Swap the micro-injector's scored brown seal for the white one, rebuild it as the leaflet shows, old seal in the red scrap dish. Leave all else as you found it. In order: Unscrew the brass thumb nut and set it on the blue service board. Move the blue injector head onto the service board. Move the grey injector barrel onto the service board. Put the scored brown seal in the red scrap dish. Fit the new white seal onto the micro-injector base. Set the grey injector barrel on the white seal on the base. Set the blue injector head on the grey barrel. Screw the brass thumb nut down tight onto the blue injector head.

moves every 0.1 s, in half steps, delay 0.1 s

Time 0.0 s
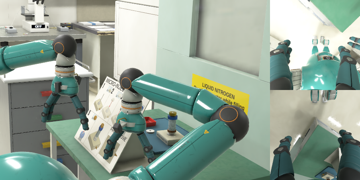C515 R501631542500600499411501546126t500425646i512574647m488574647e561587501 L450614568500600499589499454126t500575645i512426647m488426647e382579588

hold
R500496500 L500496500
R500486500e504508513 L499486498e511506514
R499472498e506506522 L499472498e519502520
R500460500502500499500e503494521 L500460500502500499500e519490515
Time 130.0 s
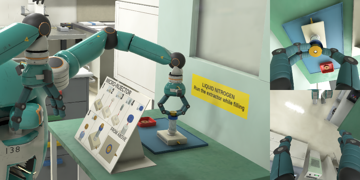C515 R440594518500600500559500581126t500425646i512574647m488574647e391564471 L545645688500600500401500485025t500524630i512481630m488483631e473566699

L500500500500438500500t500504500i500496500m500496500
L500500500500412500500t500505500i500494500m500492500
L500500500500394500500t500503500
L500500500500384500500t500499500i500497500
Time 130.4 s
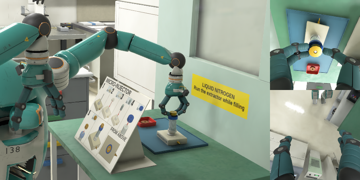C515 R440594518500600500559501581126t500425646i512574647m488574647e391564471 L545645688500600500434500425036t500529630i512475630m488476631e474566699

L500500500500380500500t500498500
L500500500502382498500
L500500500502382498500
L498500500500380500500e497504504
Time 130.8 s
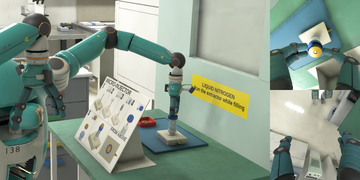C515 R440594518500600500559501581126t500425646i512574647m488574647e391564471 L545645688500600500516500401035t500527630i512475630m488474631e474565699

L498500500500380500500
L500500500500380500500
L500502502500382500500
L500500500500382498500
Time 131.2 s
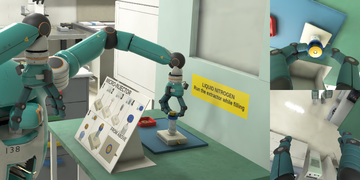C515 R440594518500600500559501581126t500425646i512574647m488574647e391564471 L544645688500600500581500441035t500527630i512475630m488474631e473566699

L500500500502380500500
L500500500500380500500
L500500498500380500500
L500500498500380500500
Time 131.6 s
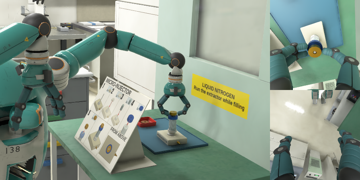C515 R440594518500600500559501581126t500425646i512574647m488574647e391564471 L544645688500600500597500525035t500527630i512475630m488474631e473565699

L500500498500380500500
L500500500500380500500
L500500500500380500500e500504502
L500500500502380500500
